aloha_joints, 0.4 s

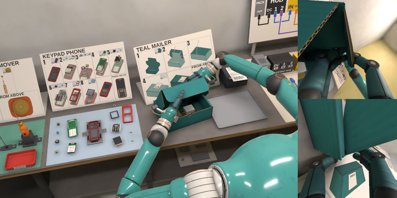R joints 98 40 -58 45 129 -71 -77, 673 -31 58, -2 82 -57, -1 57 82, 25, tips 0 -21 145, 12 20 146, -12 21 147. L joints 45 56 -24 121 -154 -5 10, 536 76 192, 55 -78 30, -48 0 87, 0, tips 0 8 145, 12 -8 145, -12 -4 145. Torso joints 382. Base. Camera -320 522 1096, 68 -23 -69, -38 -92 -6
[0.781, 0.984, -0.418, 2.111, -2.683, -0.088, 0.177, 0.00, 0.000, 0.008, 0.145, 0.012, -0.008, 0.145, -0.012, -0.004, 0.145, 1.714, 0.706, -1.007, 0.783, 2.246, -1.244, -1.349, 0.20, 0.000, -0.021, 0.145, 0.012, 0.020, 0.146, -0.012, 0.021, 0.147, 0.382, 0.000, 0.000, 0.000]

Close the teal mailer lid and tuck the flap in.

[0.832, 0.972, -0.524, 1.967, -2.608, -0.330, -0.084, 0.00, 0.000, -0.016, 0.130, 0.012, 0.012, 0.135, -0.012, 0.011, 0.137, 1.713, 0.704, -1.008, 0.785, 2.245, -1.243, -1.350, 0.21, 0.000, -0.021, 0.145, 0.012, 0.023, 0.147, -0.012, 0.020, 0.147, 0.382, 0.000, 0.000, 0.000]
